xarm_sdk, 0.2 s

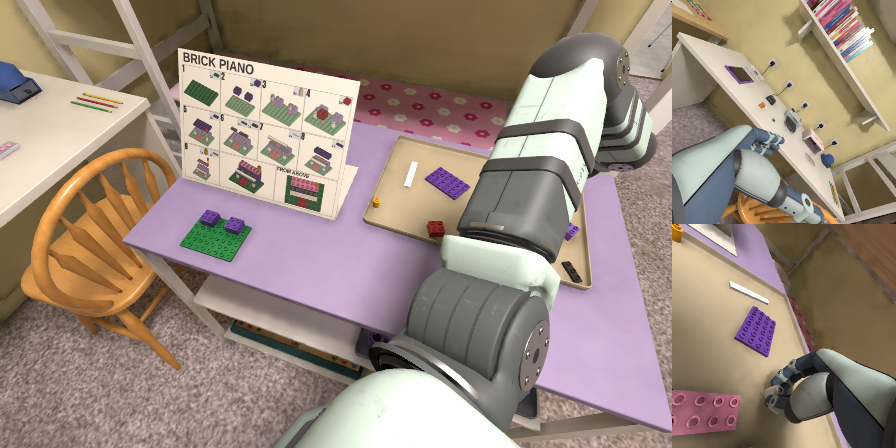R 161 -690 40, 0 1 -100, 86 -51 0, 9, tips 13 28 104, 20 49 105, 6 49 105, -8 34 48. L 501 259 257, 78 -62 9, -61 -73 31, 81, tips 13 10 103, 18 -89 104, 3 -89 105, -11 -90 102. Base. Head -47 53. Camera 102 -56 589, 40 -44 -80, -74 -68 0
right.set_servo_cartesian([161.1, -690.3, 40.3, -179.9, -0.3, 59.7])
right.set_gripper_position(95)
right.move_thumb(12.6, 27.7, 104.2)
right.move_index(19.9, 49.2, 105.4)
right.move_middle(5.6, 49.4, 104.8)
right.move_ring(-8.0, 34.2, 48.4)
left.set_servo_cartesian([500.6, 258.8, 257.1, 74.7, -71.2, 66.2])
left.set_gripper_position(850)
left.move_thumb(12.6, 10.3, 103.3)
left.move_index(17.8, -89.0, 104.3)
left.move_middle(3.3, -89.5, 105.3)
left.move_ring(-10.6, -90.1, 102.1)
base.move(0.0, 0.0, 0.0)
head.move(-47.4, 53.2)

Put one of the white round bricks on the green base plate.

right.set_servo_cartesian([172.0, -668.3, 68.2, -179.8, -0.3, 61.2])
right.set_gripper_position(0)
right.move_thumb(13.6, 37.6, 101.2)
right.move_index(18.9, 44.7, 103.0)
right.move_middle(5.3, 44.8, 102.9)
right.move_ring(-8.0, 35.3, 47.4)
left.set_servo_cartesian([500.6, 258.9, 257.0, 74.4, -71.1, 66.4])
base.move(0.0, -0.1, 0.0)
head.move(-47.3, 53.2)
